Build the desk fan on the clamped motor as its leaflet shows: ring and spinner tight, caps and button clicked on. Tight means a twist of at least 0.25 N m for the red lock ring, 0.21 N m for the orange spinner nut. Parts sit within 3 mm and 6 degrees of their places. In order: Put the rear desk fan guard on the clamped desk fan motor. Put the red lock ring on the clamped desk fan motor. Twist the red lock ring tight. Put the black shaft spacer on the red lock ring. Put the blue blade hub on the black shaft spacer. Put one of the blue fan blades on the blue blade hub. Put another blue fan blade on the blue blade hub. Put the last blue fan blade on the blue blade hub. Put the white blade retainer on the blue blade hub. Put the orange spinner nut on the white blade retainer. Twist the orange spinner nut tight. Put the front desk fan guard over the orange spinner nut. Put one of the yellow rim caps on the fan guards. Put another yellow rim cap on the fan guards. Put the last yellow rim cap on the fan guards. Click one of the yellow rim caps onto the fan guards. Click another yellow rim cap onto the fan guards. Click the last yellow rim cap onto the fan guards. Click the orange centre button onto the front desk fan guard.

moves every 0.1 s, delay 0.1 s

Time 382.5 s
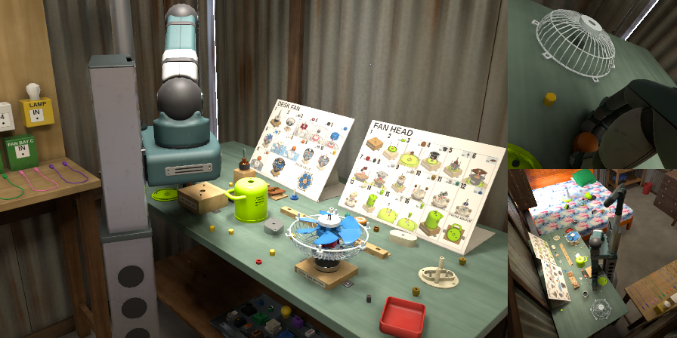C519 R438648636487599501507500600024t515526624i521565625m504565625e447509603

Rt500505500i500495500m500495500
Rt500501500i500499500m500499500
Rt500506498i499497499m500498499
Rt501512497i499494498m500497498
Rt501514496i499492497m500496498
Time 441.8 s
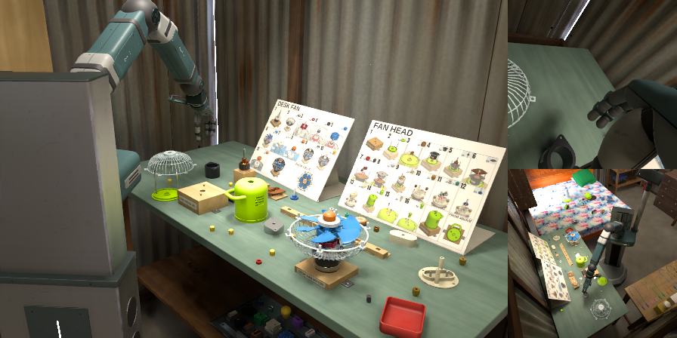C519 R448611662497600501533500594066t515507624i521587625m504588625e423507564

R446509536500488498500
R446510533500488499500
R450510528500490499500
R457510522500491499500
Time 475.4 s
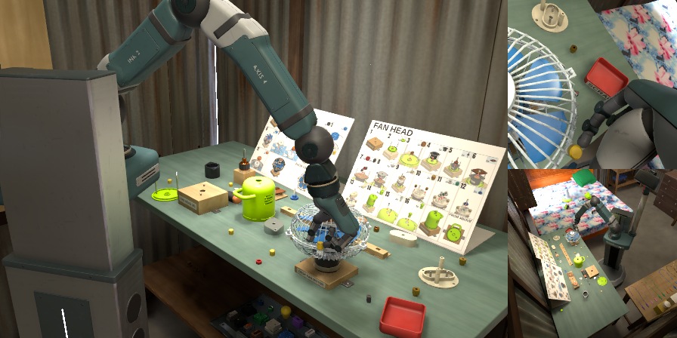C519 R538621465470593523581537455019t520506624i521541616m505540564e472496483

R500497500500501500500
R500489501501503500500
R499479503502506501500
R495472512504512502500
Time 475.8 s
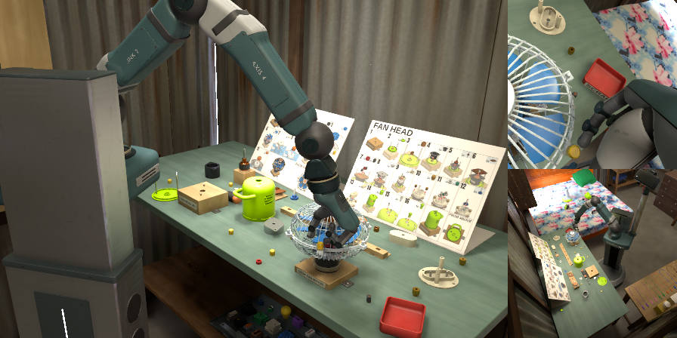C519 R538616465471592526579538451019t520506624i521541616m505540564e470494484

R491469524506518503500
R485475538508521504500
R481484549508521505500
R477493554507521506500
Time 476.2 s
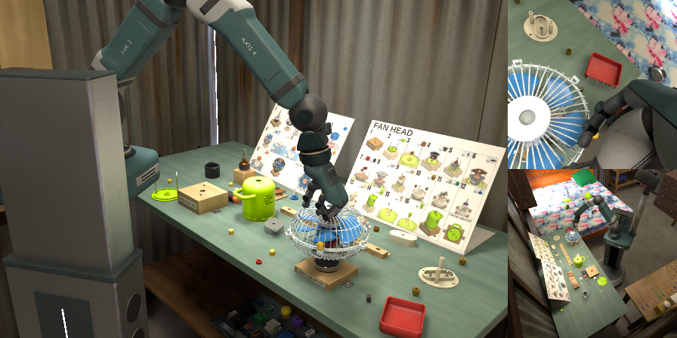C519 R532605481477587543560548435019t520506624i521541616m505540564e462485491

R473498555506520507500
R468500555505519507500
R465501554504519507500
R461502552503519508500
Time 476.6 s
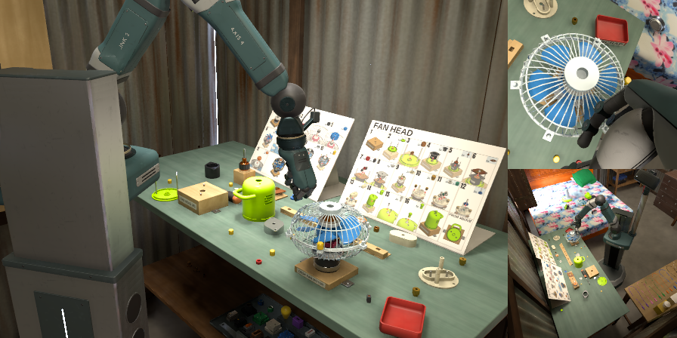C519 R520604505484582556534557425019t520506624i521541616m505540564e455480501

R458503550501518508500
R455505547500517507500
R452509543499516507500
R451516538497515508500
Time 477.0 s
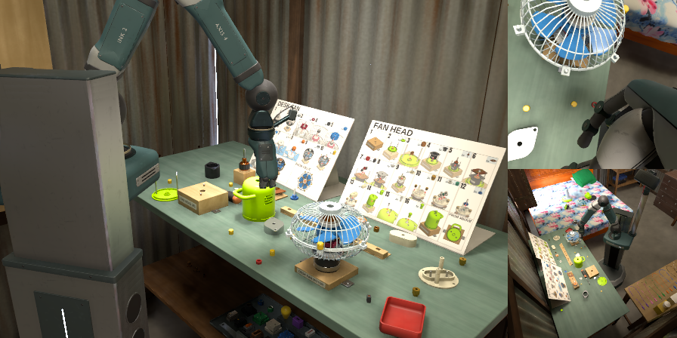C519 R501607526491580559507560420019t520506624i521541616m505540564e448476509

R453523533496515507500
R460534525495517506500
R467543517494518506500
R478546510494519505500
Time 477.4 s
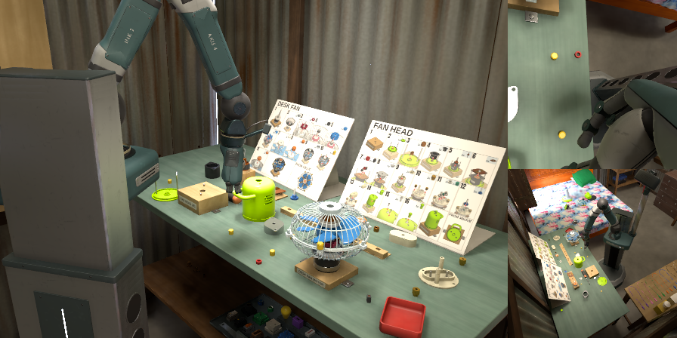C519 R483621538498583555480554418019t520506624i521541616m505540564e453480520

R487544505494518503500
R492536502495514502500
R495525501496510502500
R498514500498506501500
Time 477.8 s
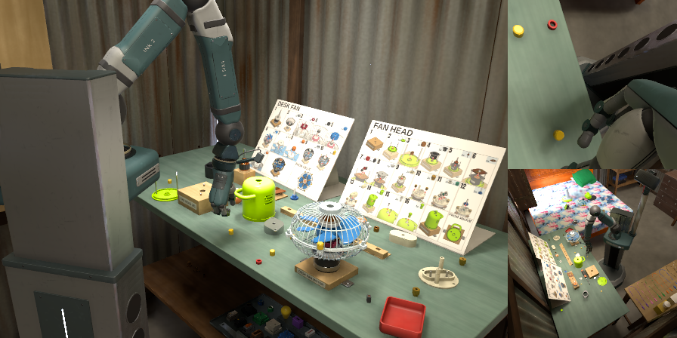C519 R479636540506587549461547421019t520506624i521541616m505540564e463489528

R500507500499503500500
R500503500
hold
hold
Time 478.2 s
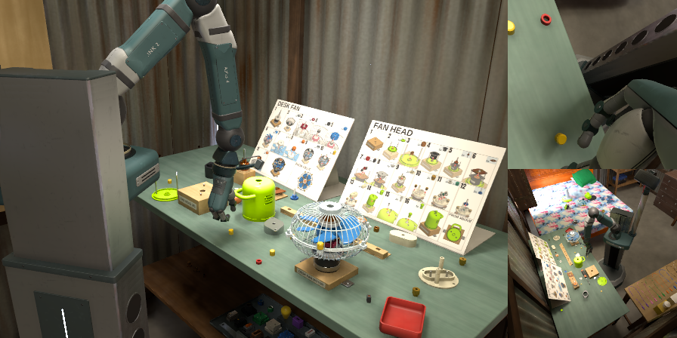C519 R479639540507588547458545422019t520506624i521541616m505540564e466493531

R500506499500501500500t500501500
R500514497
R501521497500501500500
R501524497500501500500
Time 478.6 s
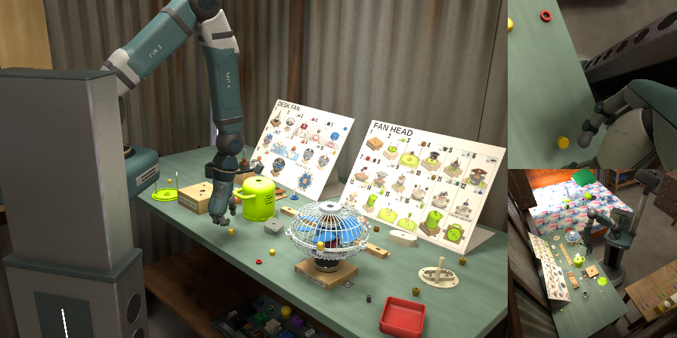C519 R479644539508588547457545422019t520507624i521541616m505540564e470497532

R500521498
R500515500
R501508502
hold
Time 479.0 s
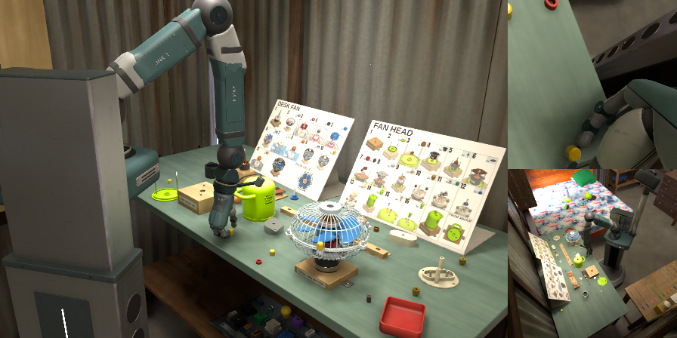C519 R480651539508588547456545422018t520507624i521541616m505540564e475504534

R500500501
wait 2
Rt497506500
hold
Rt498506500
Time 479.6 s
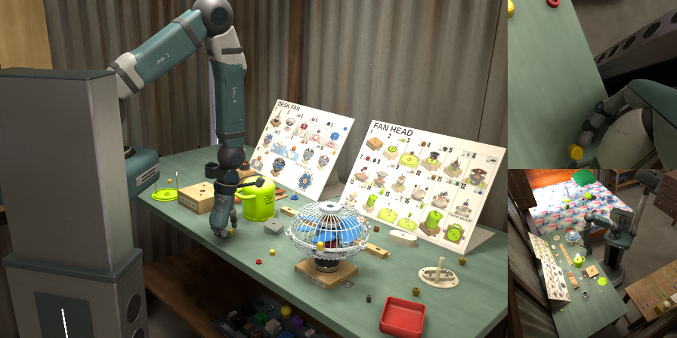C519 R480651539508588547456545422016t518510624i521541616m505540564e475504534

Rt500504500
Rt500504500
Rt500504500
hold
hold
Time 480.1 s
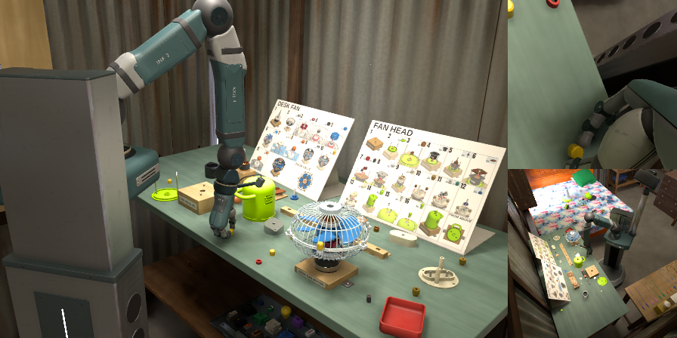C519 R480651539508588547456545422010t517516624i521541616m505540564e475504534

Rt501503500
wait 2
R500498500
R500495500
R502486499500501500500
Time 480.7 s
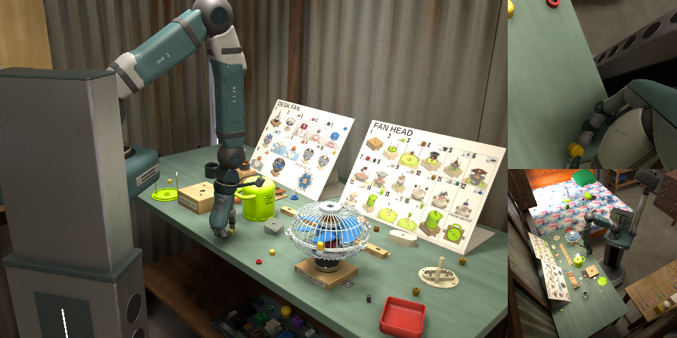C519 R480650539508588547456545422009t518517625i521542616m505540564e474503534

R506476498500502500500
R514466495500505500500
R522460492499508501500
R531459488499511501500
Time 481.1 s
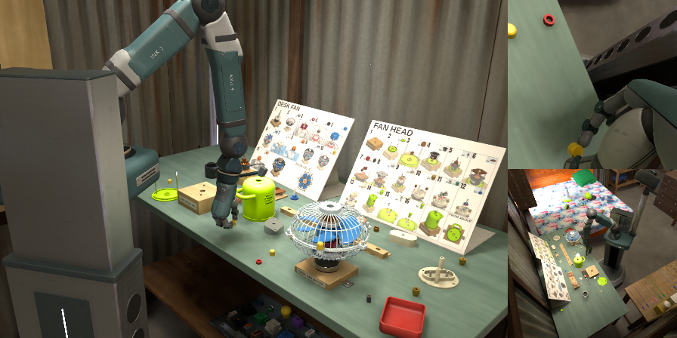C519 R484638537511588546452545425009t518517625i521542616m505540564e467492526

R536462484499512501500
R540467480499513501500
R542472477499514500500
R542477473499514500500
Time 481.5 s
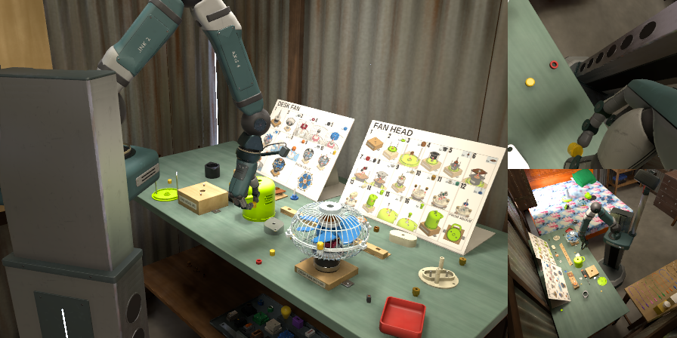C519 R500623529518589542438544435009t518517625i521542616m505540564e463486516

R539483471499514501500
R535489471499513501500
R530493474499511500500
R522497480499509500500
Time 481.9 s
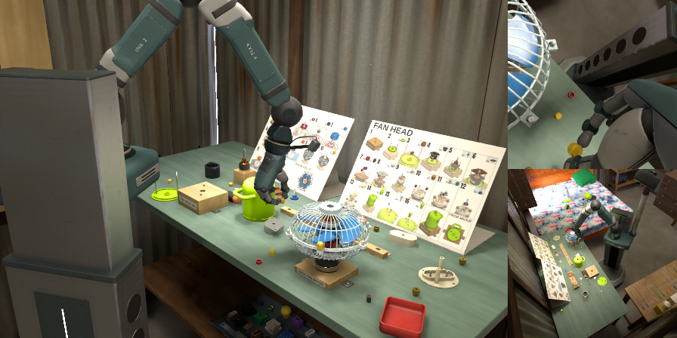C519 R515616517524590537427542446009t518517625i521542616m505540564e466487510

R515500486499506500500
R509501492500503499500
R504501496500502499500
hold
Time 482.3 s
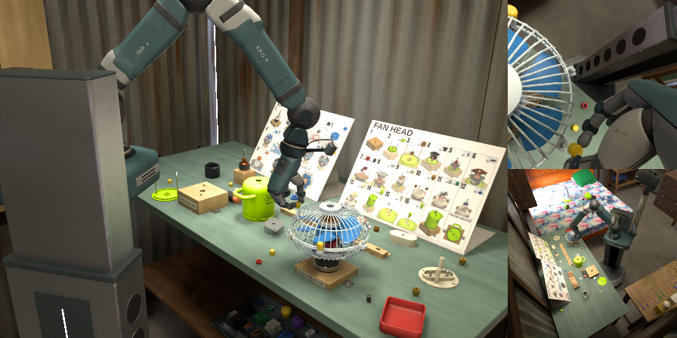C519 R523616509528590534422542453009t518517625i521542616m505540564e469490506

hold
hold
hold
R501503501
R502506501
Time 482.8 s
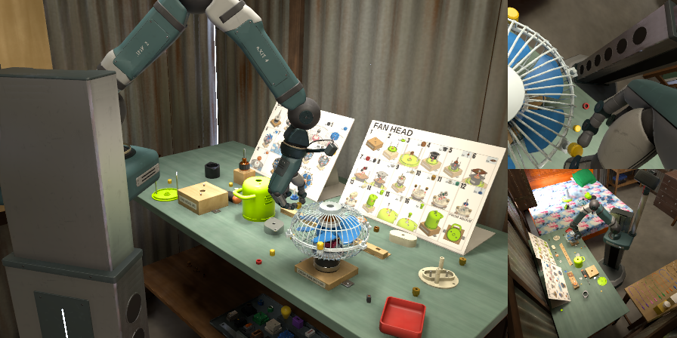C519 R523616509529590534422542454009t518517625i521542616m505540564e470490506

R501507500
R500505500
R499504500
hold
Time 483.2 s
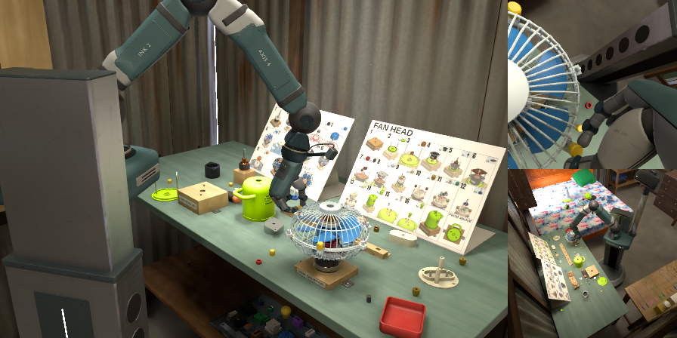C519 R523618509529590534422542454009t518517625i521542616m505540564e471492506

R500502500500500501500
hold
R500501501
hold
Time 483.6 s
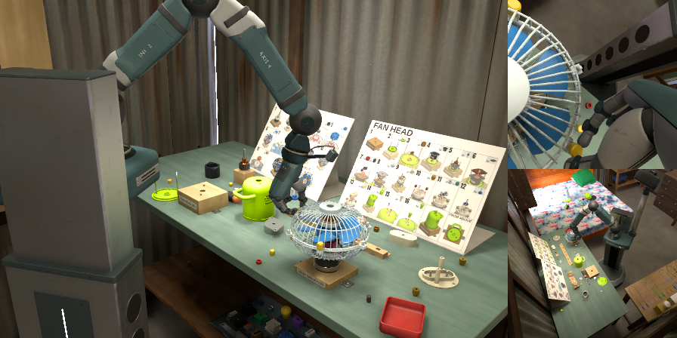C519 R523619509528590534422541454009t518517625i521542616m505540564e472492506

R499501500
R500501499
hold
hold
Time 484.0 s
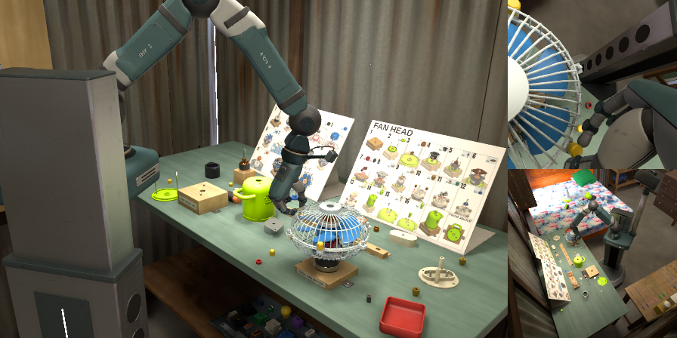C519 R523620509528590534422542454009t518517625i521542616m505540564e472493506

R500501500
R500502500
R500502501
R500502501
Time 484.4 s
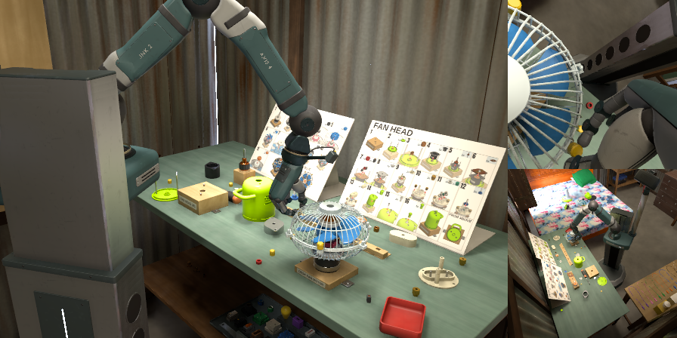C519 R523620509528590534422541454009t518517625i521542616m505540564e472493506

hold
hold
hold
Rt503493500
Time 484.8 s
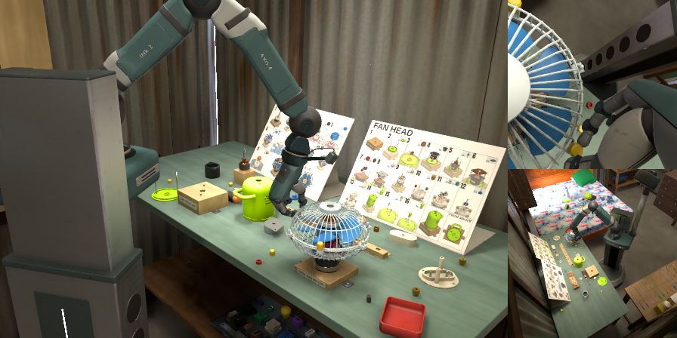C519 R523621509528590534422541454009t518517625i521542616m505540564e472493506

Ri499498499
hold
Rt501494500i499498499
Rt500494500
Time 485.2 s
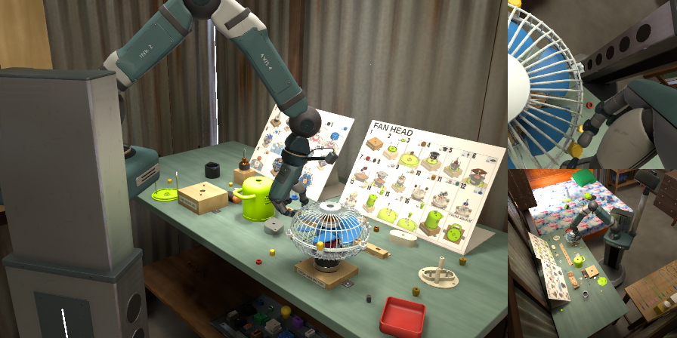C519 R523621509528590534422541454015t521511625i521541616m505540564e472493506

hold
Rt499496500
Ri500498499
hold
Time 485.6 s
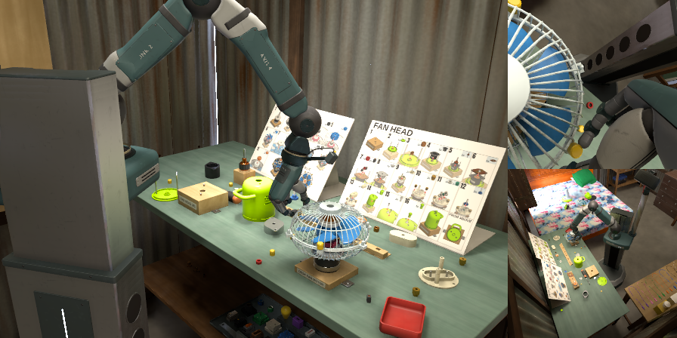C519 R523621509528590534422541454021t520505625i520541616m505540564e472493506

hold
hold
hold
hold
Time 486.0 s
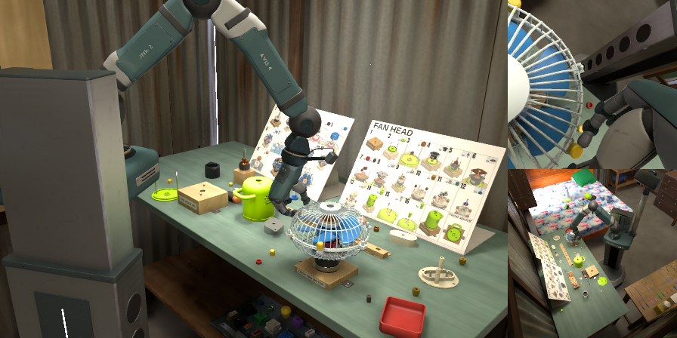C519 R523621509528590534422541454022t520504625i521541616m505540564e472493506

hold
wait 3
R500499500
R500497500
R500488499501498499500
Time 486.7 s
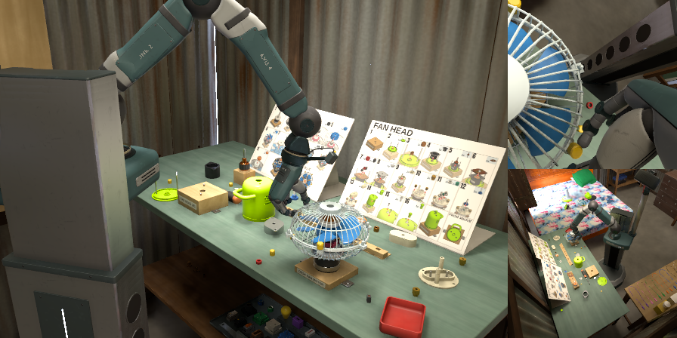C519 R523620509528590534422542454021t520504625i521541616m505540564e472493506

R498478499501495499500
R495465498503490498500
R493454497504485496500t500501500
R484451498505480495500t500502500
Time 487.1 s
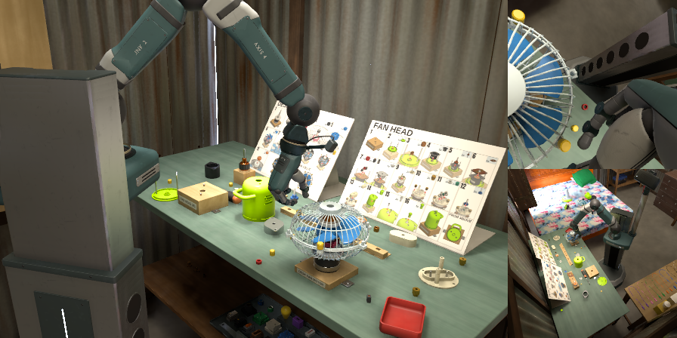C519 R522608509526588539428545447021t520504625i520539615m505540564e461484505

R474455499505477494500
R462465500504476495500t499501500
R454475501504475495500
R452485503503474495500
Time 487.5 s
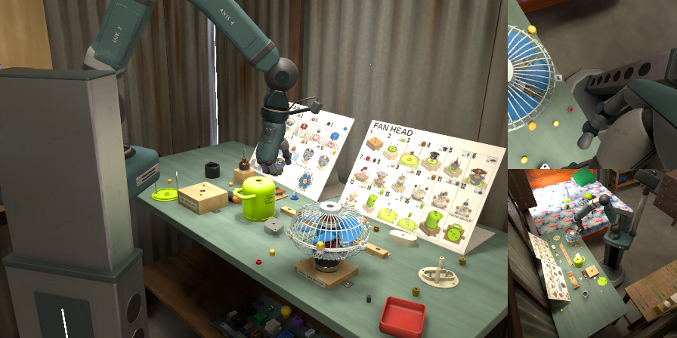C519 R508590509518583553455555430019t520506625i520539615m505540564e438472504

R456492506502473495500t500501500
R476498512502471494500
R502504518501469494500
R529511522501467495500
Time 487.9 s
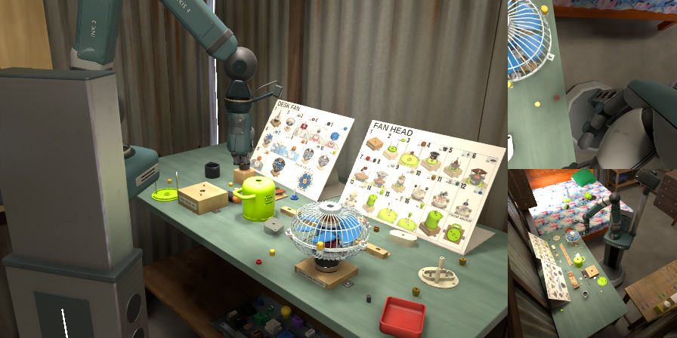C519 R493587513501580560493560420019t519506625i520539615m505540564e426469504

R549517524500468495500
R556525524500469494500
R554532522500469493500
R546540520499470493500
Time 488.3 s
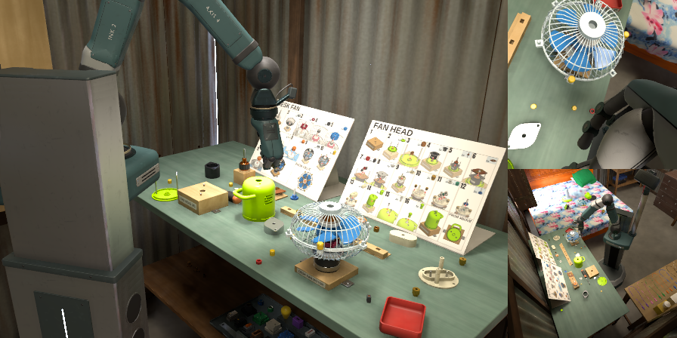C519 R513596523479581555536559428018t519506625i520539615m505540564e450477508

R538547517499472493500
R528552514498473493500
R520555511498473492500
R513552508498476492500
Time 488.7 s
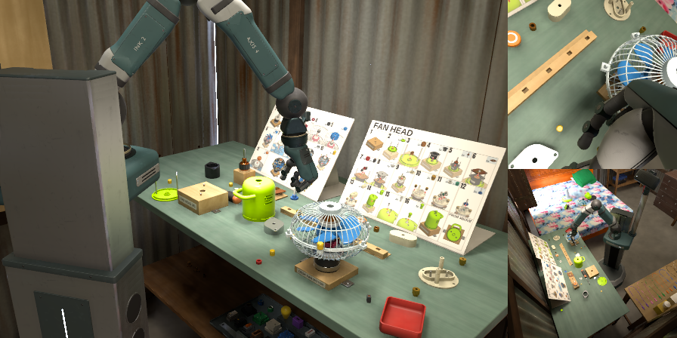C519 R527617529464584540568553449018t519506625i520539615m505540564e470491513

R508547506498479493500
R505536504498484495500
R503526502498489496500
R502516501499493497500
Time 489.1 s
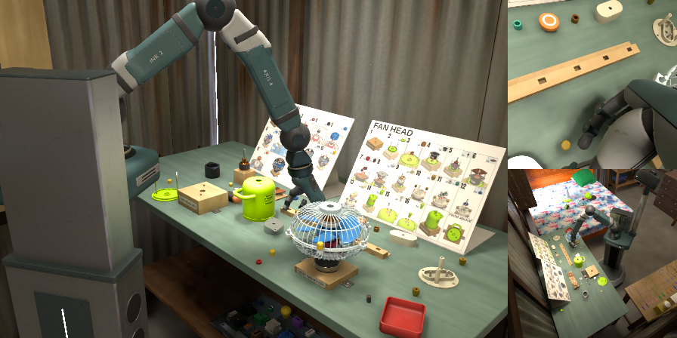C519 R530635531461588526584546470018t519506625i520539615m505540564e479502515

R501508501
hold
R500501500500500500500
hold
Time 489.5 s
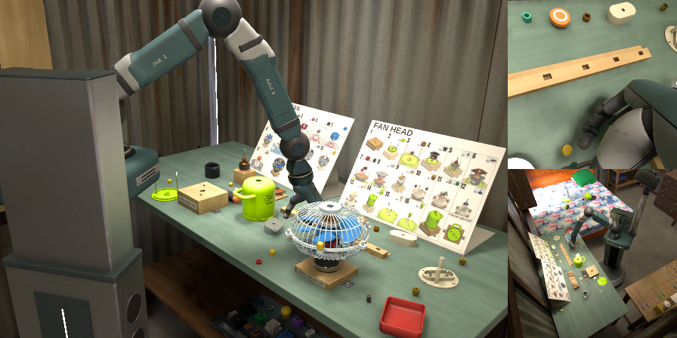C519 R531639531462589524586544474018t519506625i520539615m505540564e480504515

hold
R500506500
R500514501
R501521501
R501524501500500501500
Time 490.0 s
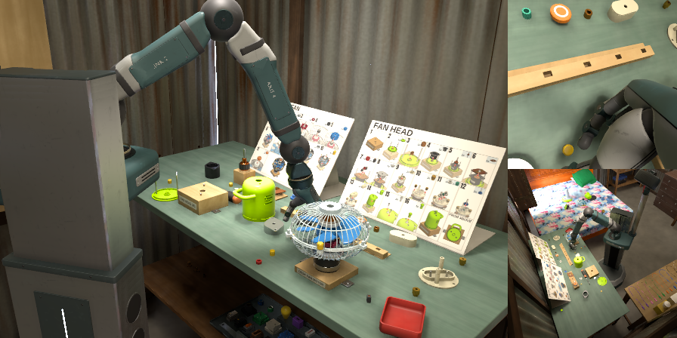C519 R531643532462589524586544474018t519506625i520539615m505540564e483508516

R500521500
R499515500
R498508500
R498503501
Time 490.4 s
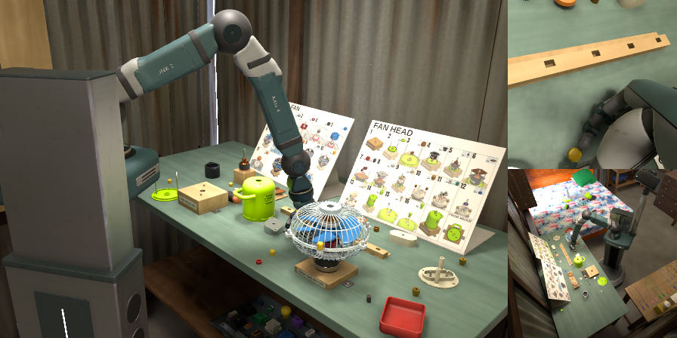C519 R531651532461589524585545474018t519506625i520539615m505540564e486513517

hold
R500500500
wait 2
Rt499508500
Rt498508500
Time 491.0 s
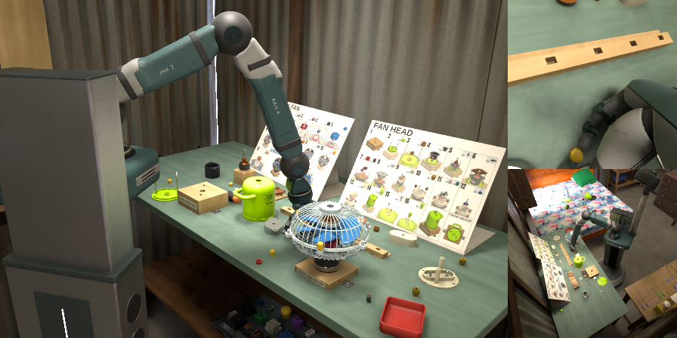C519 R530651532461589524586545474018t519507625i520539615m505540564e486513517

Rt498507500
Rt499505500
Rt500505500
hold
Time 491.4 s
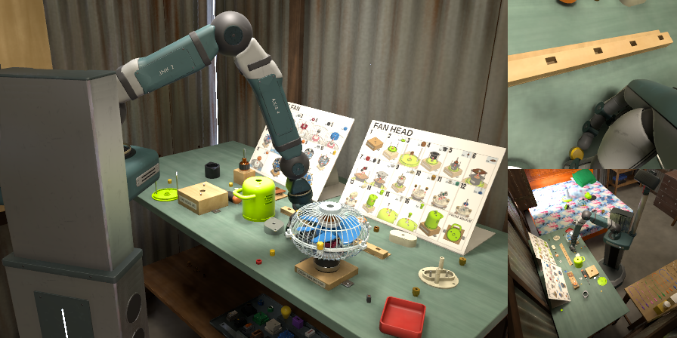C519 R530651532461589524586545474010t518514625i520539615m505540564e486513517

Rt500504500
Rt501503500
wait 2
R500498500
R500494500
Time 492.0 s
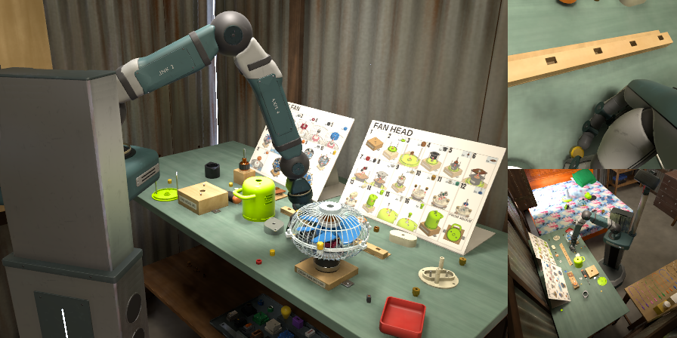C519 R530651532461589524586545474009t518516625i520540615m505540564e486513517

R499484499
R499472499500502500500
R500457498501505499500
R499446496501507499500
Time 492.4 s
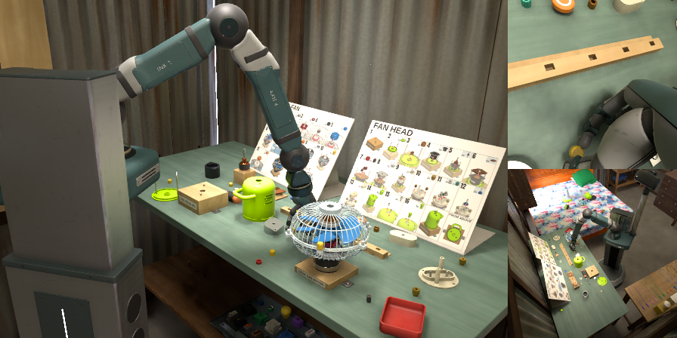C519 R530642532462589525585545472009t518516625i520540615m505540564e481504515

R499440494502508500500
R499439491502509500500
R499440483502511500500
R498444474502513500500
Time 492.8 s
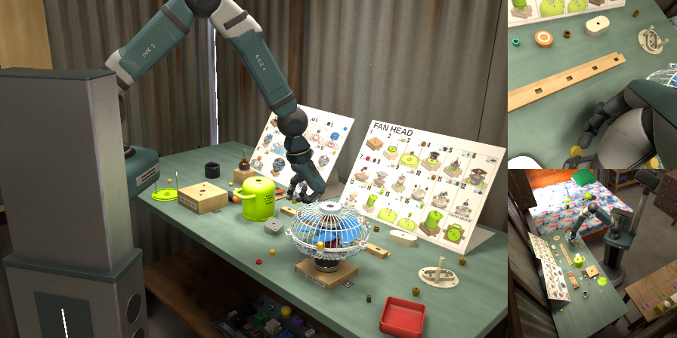C519 R530616529467589532582544462009t518516625i520540616m505540564e465487511

R496454462502516500500
R495466451502518500500
R491480442502521500500
R487492437502522500500
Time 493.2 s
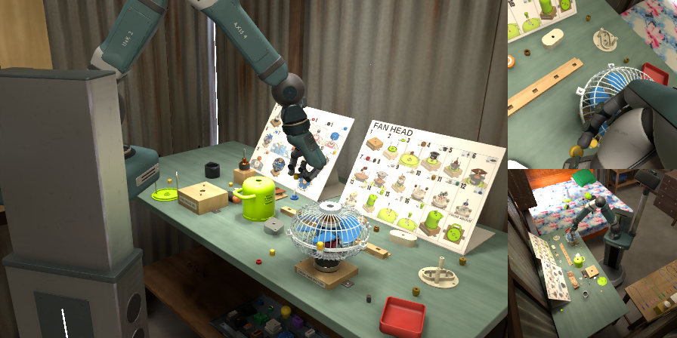C519 R528598511478588542570544444009t518516625i520540616m505540564e452478502

R485506439501522500500
R484518444501521499500
R486530457501517499500
R489537471501512499500
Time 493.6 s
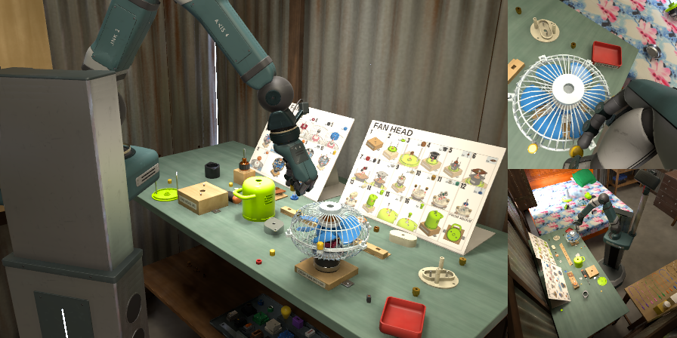C519 R522602488494587549550545426009t518516625i520540616m505540564e452479494

R493534484501508499500
R496527491
R498516495500502500500
R499508497
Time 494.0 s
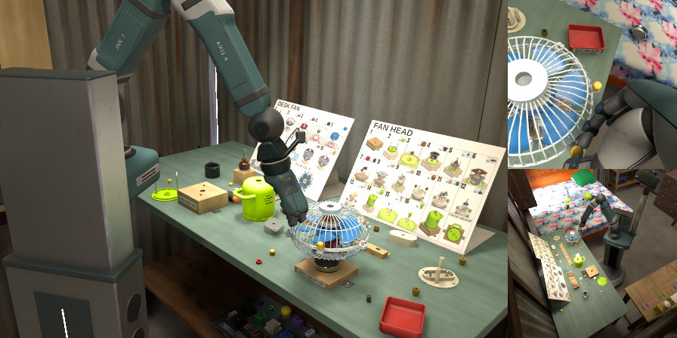C519 R520615483499586550542546422009t518516625i520540616m505540564e459483491

hold
hold
hold
R500503500
